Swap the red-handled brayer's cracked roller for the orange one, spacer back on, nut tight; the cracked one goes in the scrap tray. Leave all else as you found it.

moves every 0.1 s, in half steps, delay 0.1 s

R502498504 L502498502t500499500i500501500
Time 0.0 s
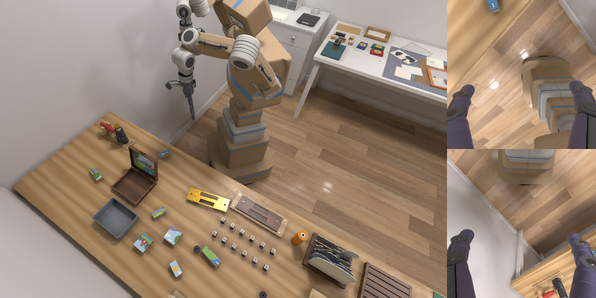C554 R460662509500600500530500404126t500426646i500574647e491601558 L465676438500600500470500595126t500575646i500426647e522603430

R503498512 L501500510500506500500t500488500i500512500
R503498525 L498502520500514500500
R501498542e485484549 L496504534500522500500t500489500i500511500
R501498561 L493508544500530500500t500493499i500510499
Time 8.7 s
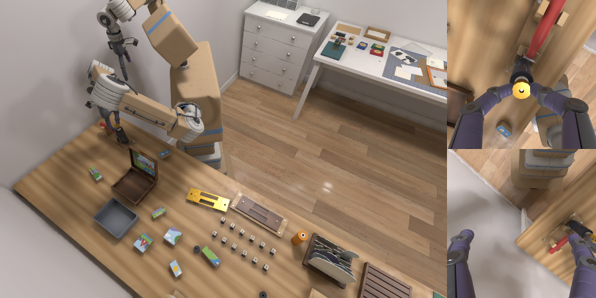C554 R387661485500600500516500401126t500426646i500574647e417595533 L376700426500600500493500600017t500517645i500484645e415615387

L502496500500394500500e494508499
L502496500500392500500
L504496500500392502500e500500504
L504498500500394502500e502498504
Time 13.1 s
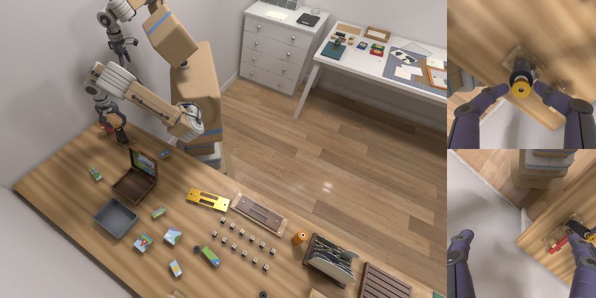C554 R387661485500600500516500401126t500426646i500574647e417595533 L376699426500600500401500487033t500525646i500475646e421608392

L502498500500608500500
L502498500500608500500e498502502
L504496498500606500500e494506497
L502498498500606500500
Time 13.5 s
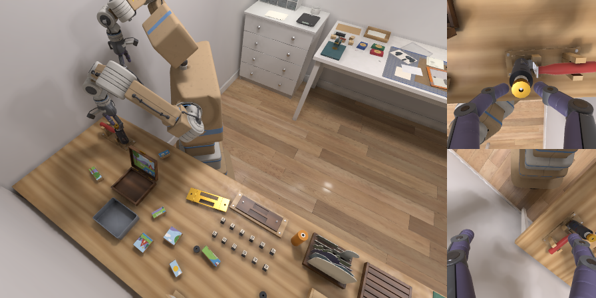C554 R387661485500600500516500401126t500426646i500574647e417595533 L376699426500600500421500561033t500525646i500475646e421608392

L502498500500604500500e498502504
L504498500500602500500
L502498500500594500500t500495500i500505500e496504500
L502496498500562500500
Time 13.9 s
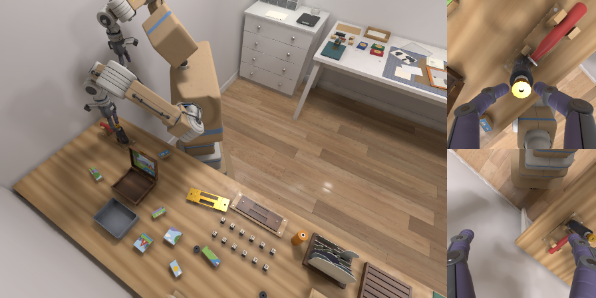C554 R387661485500600500516500401126t500426646i500574647e417595533 L376699426500600500485500599033t500525646i500475646e421608392

L502498500500526500500t500495500
Lt500496500i500505500
L502498500500498500500t500493498i500510497
L502496498500494500500t500484494i500523491
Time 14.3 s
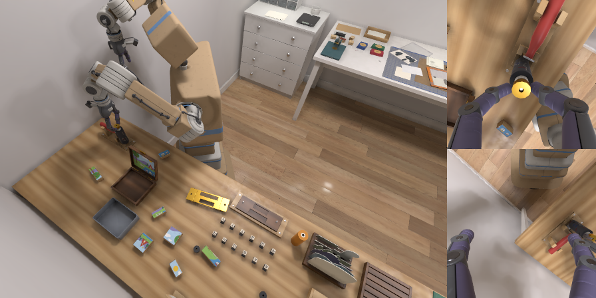C554 R387661485500600500516500401126t500426646i500574647e417595533 L376699426500600500505500600022t500519646i500481647e421608392

L502498498500486500500i500522490
L504498500500452500500i500520492
L502496500500416500500t500488495i500517493
L502496500500400502500t500489496i500516494
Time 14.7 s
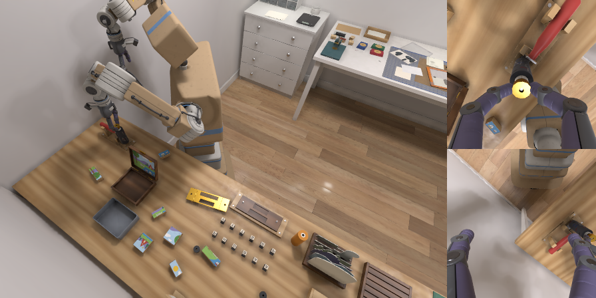C554 R387661485500600500516500401126t500426646i500574647e417595533 L376699426500600500470500595018t500518646i500483646e420609391

L502496500500396502500i500514495
L504496500500396500500t500490496
L502496500500394500500
L502496500500396500500t500491497i500513496
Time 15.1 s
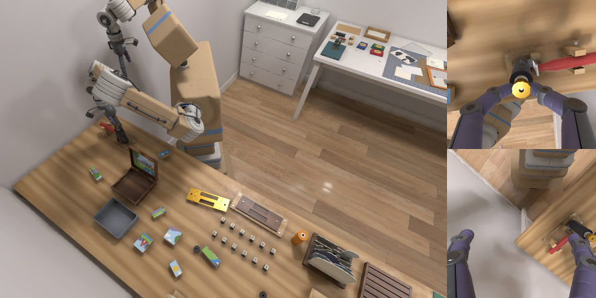C554 R387661485500600500516500401126t500426646i500574647e417595533 L376699426500600500417500555019t500518646i500482646e417612389

L502496500500394502500
L504496500500394500500i500512496
L504498500500396500500t500492497e488516497
L502498498500398500500t500493497i500510496e496506502
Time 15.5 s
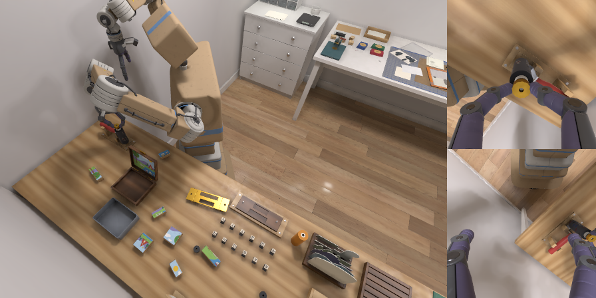C554 R387661485500600500516500401126t500426646i500574647e417595533 L376699426500600500402500480019t500518646i500482646e414616386

L502496500500396500500t500494498i500509497
L502496500500392500500i500508497e498502502
L502498500500394502500i500509497e500500504
L502496500500396502500t500493498e502496504
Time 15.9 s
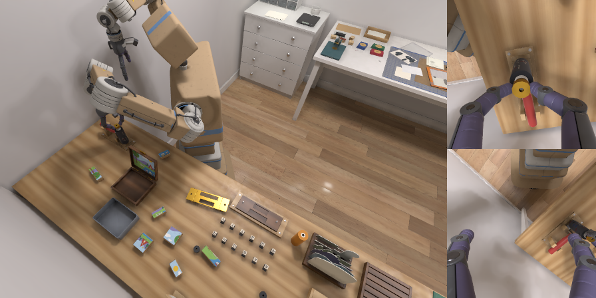C554 R387661485500600500516500401126t500426646i500574647e417595533 L376699426500600500445500417019t500518646i500482646e413617386

L502496500500396500500
L502498498500394500500e498502504
L502498498500396500500e502500502
L504496500500396500500e502498502
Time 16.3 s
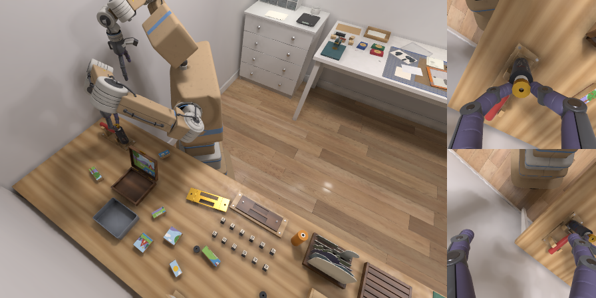C554 R387661485500600500516500401126t500426646i500574647e417595533 L376699426500600500518500402019t500518646i500482646e413617386

L504496500500394500500t500495498i500507498
L502496500500396502500e498502502
L502498500500396502500
L502498500500398500500i500506498e500502502
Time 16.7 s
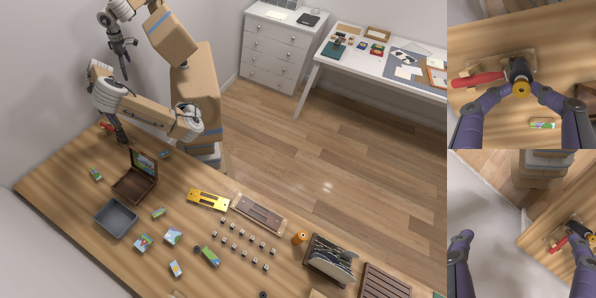C554 R387661485500600500516500401126t500426646i500574647e417595533 L376699426500600500583500444020t500518646i500482647e413617386

L502496498502406500500t500496499i500505499
L502496498500438500500t500499500i500502500
L504498500500474500500t500501500i500499500
L504498500t500503500i500497500
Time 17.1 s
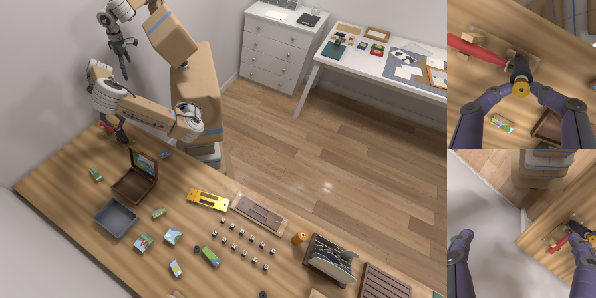C554 R387661485500600500516500401126t500426646i500574647e417595533 L376699426500600500600500496021t500519646i500481647e413618386

Lt500505500i500495500
L502498498500500500500t500506500i500494500
hold
Li500498500
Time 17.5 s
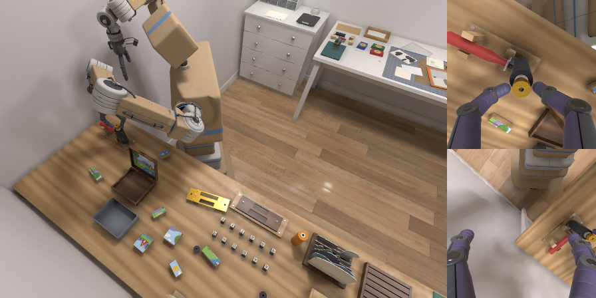C554 R387661485500600500516500401126t500426646i500574647e417595533 L376699426500600500600500497033t500525646i500476647e412618386

L502496500500516500500
L502496500500556500500e509486507
L504498500500590500500
L504498500500606500500
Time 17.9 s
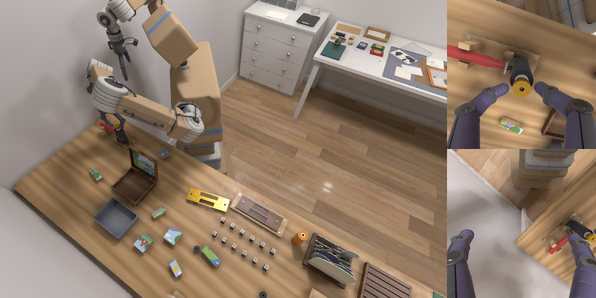C554 R387661485500600500516500401126t500426646i500574647e417595533 L376699426500600500595500470034t500526646i500475647e413617386

L502498500500606500500
L502498500500606500500e513484511
L502498500500608500500
L502496498500608500500
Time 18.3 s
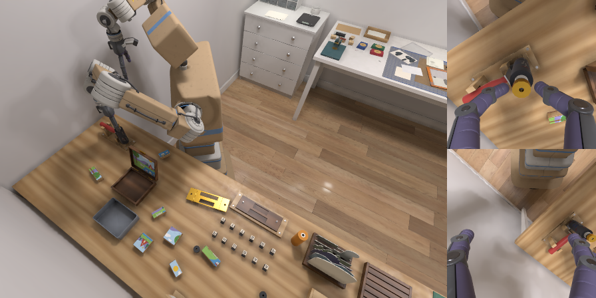C554 R387661485500600500516500401126t500426646i500574647e417595533 L376699426500600500545500411034t500526646i500475647e416613388

L502496498500606500500
L502498500500606500500e514484516
L502498500500606500500
L504498500500606500500
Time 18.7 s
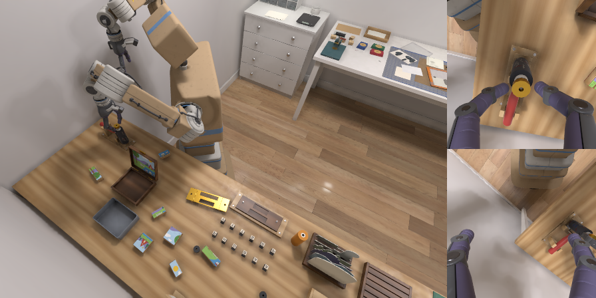C554 R387661485500600500516500401126t500426646i500574647e417595533 L376699426500600500467500406034t500526646i500475647e419610390

L502498500500606500500
L502498498500604500500e500500504
L502498498500604500500e494506497
L502498498500604500500e496504500
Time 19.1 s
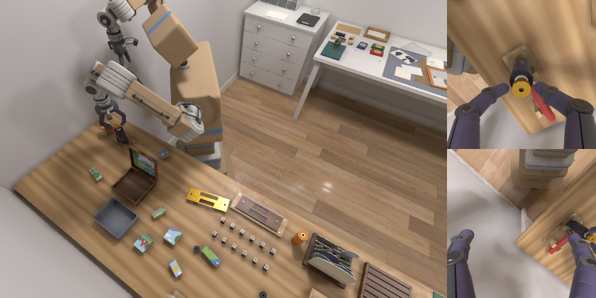C554 R387661485500600500516500401126t500426646i500574647e417595533 L376699426500600500409500458034t500526646i500475647e421608392

L502496500500606500500e498502502
L504496500500606500500e498502504
L504498500500608500500e496504502
L502498500500608500500e496504502
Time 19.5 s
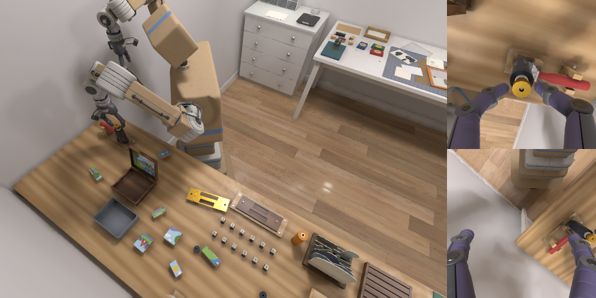C554 R387661485500600500516500401126t500426646i500574647e417595533 L376699426500600500406500534034t500526646i500475647e421608392

L502498500500608500500
L502498498500606500500e498502504
L502496498500604500500e494506497
L502498500500604500500
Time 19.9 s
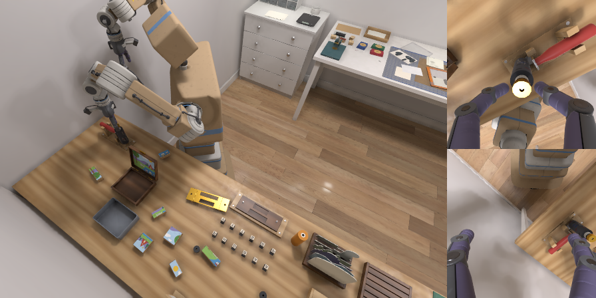C554 R387661485500600500516500401126t500426646i500574647e417595533 L376699426500600500459500591034t500526646i500475647e421608392

L502498500500586500500t500494500i500506500e498502504
L504498500500550500500
L502498500500518500500t500494500i500506500
L502498498500502500500t500497499i500504499
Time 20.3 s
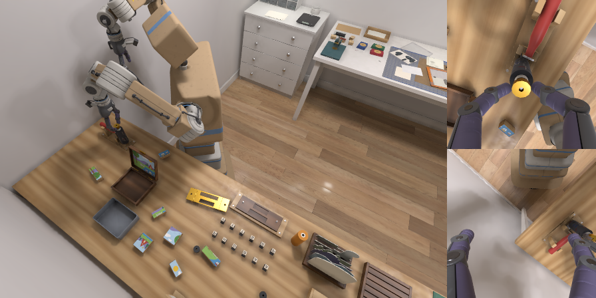C554 R387661485500600500516500401126t500426646i500574647e417595533 L376699426500600500509500600025t500521646i500479647e421608392

L502496498500496500500t500491497i500513495
L502496500500494500500t500489496i500516494
L502498500500478500500t500488496i500516494
L502496500500440502500
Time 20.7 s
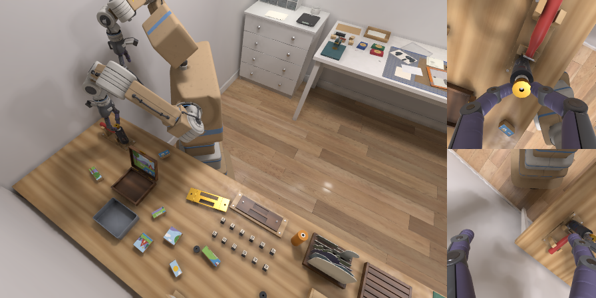C554 R387661485500600500516500401126t500426646i500574647e417595533 L376699426501600500505500600019t500518646i500483646e421608392

L502496500500408502500t500490497
L502496500500396500500t500491497i500514495
L502496498500394500500t500492497i500513496
L504498500500394500500i500511496
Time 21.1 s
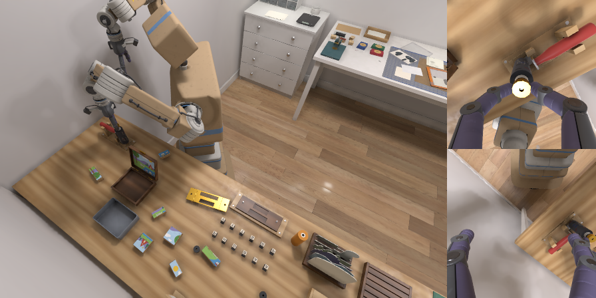C554 R387661485500600500516500401126t500426646i500574647e417595533 L376699426500600500442500582019t500518646i500483646e419610390

L504496500500396502500t500493497
L502496500500394502500t500494498i500509497
L502498500500394500500
L502498500500394500500
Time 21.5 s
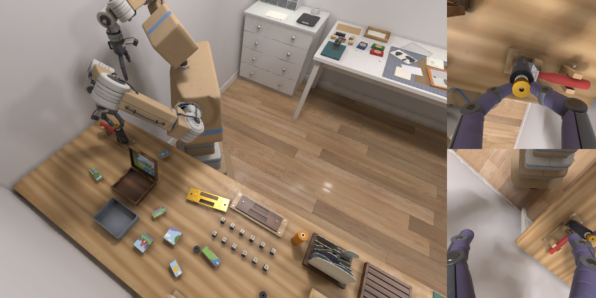C554 R387661485500600500516500401126t500426646i500574647e417595533 L376699426500600500401500516019t500519646i500482646e415614387

L502496500500396500500t500494498e490512499
L502496500500394500500e498502502
L502496498500394500500i500508497e500500504
L504496500500396500500e500500504
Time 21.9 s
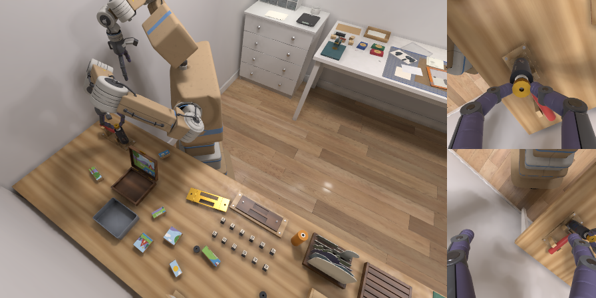C554 R387661485500600500516500401126t500426646i500574647e417595533 L376699426500600500419500441019t500519646i500482646e414617386

L504496500500396500500
L502498498500396500500e498502502
L502498498500394502500e504496504
L504496500500394502500e500500504
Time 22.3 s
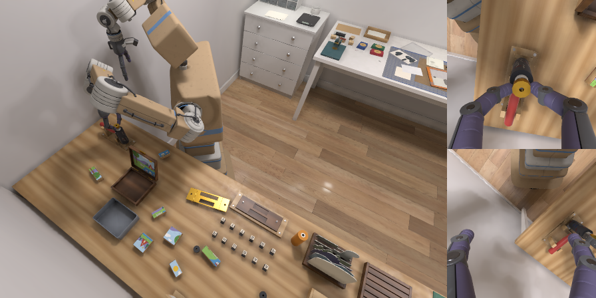C554 R387661485500600500516500401126t500426646i500574647e417595533 L376699426500600500494500400019t500519646i500482646e414616386

L502496500500394500500t500493498i500510497e500500504
L502496500500394500500
L502496500500394500500e498502502
L502498500502394500500t500494498i500509497
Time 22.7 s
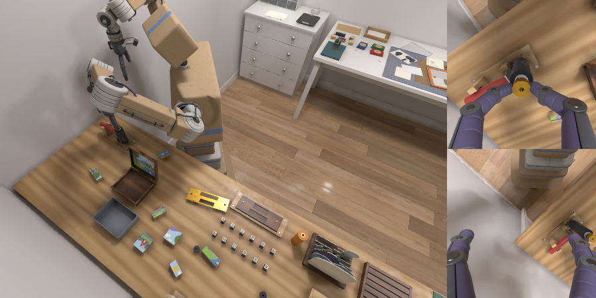C554 R387661485500600500516500401126t500426646i500574647e417595533 L376699426500600500560500420019t500518646i500482646e413617386

L502496498500398502500t500495498i500508498e500500500
L502496498500396502500i500506498
L504496500500414500500t500497499i500504499e496506502
L504498500500448500500t500499500i500501500
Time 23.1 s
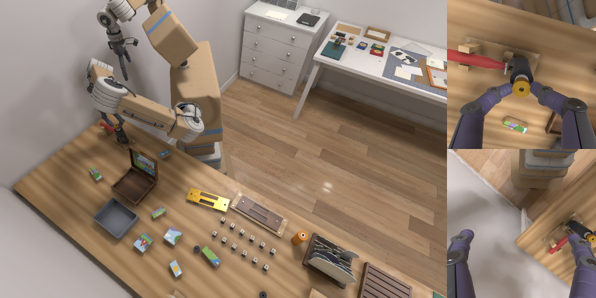C554 R387661485500600500516500401126t500426646i500574647e417595533 L376699426500600500598500482020t500519646i500482647e413617386

L502498500500482500500t500502500i500499500
Lt500504500i500496500
Lt500506500i500494500
Lt500505500i500494500
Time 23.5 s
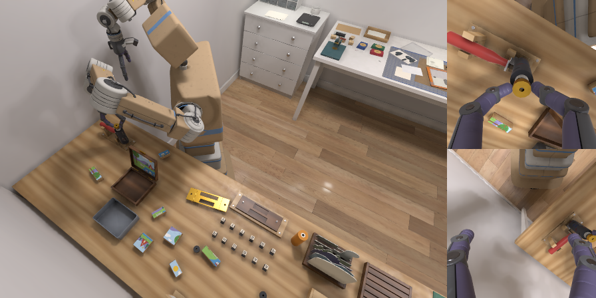C554 R387661485500600500516500401126t500426646i500574647e417595533 L376699426500600500600500497025t500522646i500480647e413618386

hold
L504498498500504500500
L504498498500540500500
L502496500500580500500
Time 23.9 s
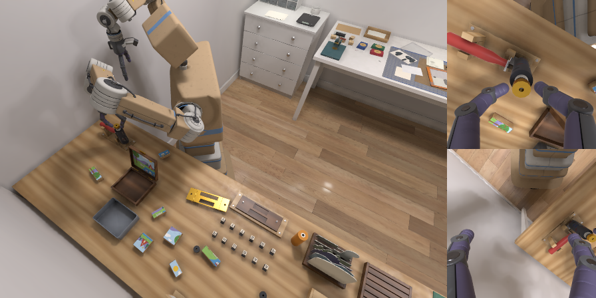C554 R387661485500600500516500401126t500426646i500574647e417595533 L376699426500600500599500486034t500526646i500475647e413617386

L502496500500602500500
L502498500500608500500e515482510
L504498500500606500500
L502496500500608500500
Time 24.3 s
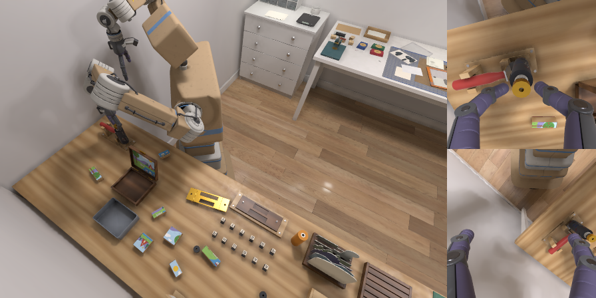C554 R387661485500600500516500401126t500426646i500574647e417595533 L376699426500600500568500427034t500526646i500475647e415615387

L502498498500608500500
L502498498500606500500e513484511
L502498500500604500500
L502498500500604500500
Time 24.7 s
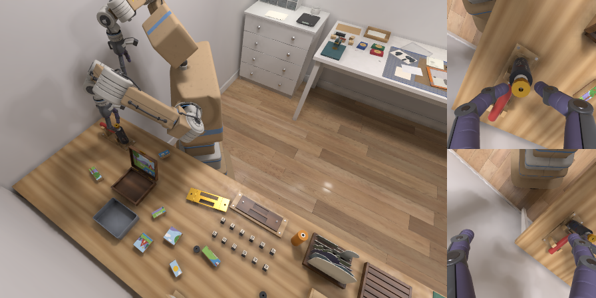C554 R387661485500600500516500401126t500426646i500574647e417595533 L376699426500600500495500400034t500526646i500475647e418611389

L502498500500606500500
L502496500500606500500
L502498500500606500500
L502498498500606500500e501500506
